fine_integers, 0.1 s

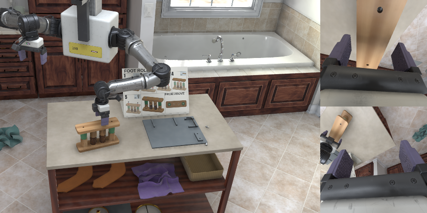R 590 -49 510, 0 0 -100, 0 -100 0, 94. L 488 248 173, 0 0 -100, 78 62 1, 82. Base. Camera 1970 786 1281, -83 -13 -54, -21 97 9
59000,-4865,50953,-31415,4,-4,9400,48759,24802,17251,13658,28272,75,8187,0,0,0

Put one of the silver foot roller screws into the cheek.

58973,-4867,50967,-31416,4,-5,9400,48767,24805,17226,13653,28260,73,8187,-181,596,72
